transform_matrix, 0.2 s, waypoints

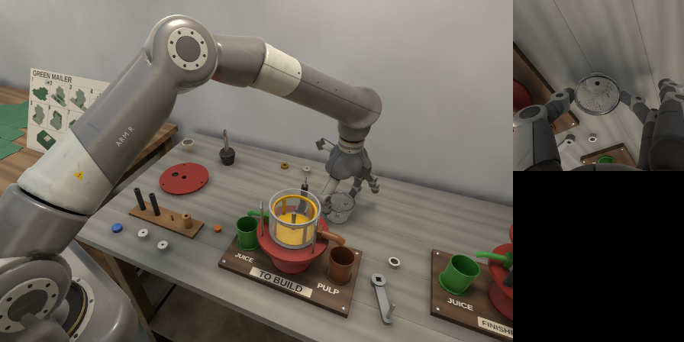R 714 -181 71, 2 -1 -100, 96 -27 2, 76, tips 0 -53 176, 30 108 170, 0 47 178, -30 108 170. Base. Camera 98 -404 658, 60 51 -61, 63 -77 -3
matrix: 0.270 0.963 0.019 0.714 0.963 -0.270 -0.007 -0.181 -0.002 0.020 -1.000 0.071; gripper: 0.076; thumb: 0.000 -0.053 0.176; index: 0.030 0.108 0.170; middle: 0.000 0.047 0.178; ring: -0.030 0.108 0.170
base: 0.000 0.000 0.000

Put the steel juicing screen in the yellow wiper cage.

matrix: 0.270 0.963 0.019 0.714 0.963 -0.270 -0.007 -0.181 -0.002 0.021 -1.000 0.084; gripper: 0.062; thumb: 0.000 -0.042 0.175; index: 0.030 0.101 0.174; middle: 0.000 0.031 0.176; ring: -0.030 0.101 0.174
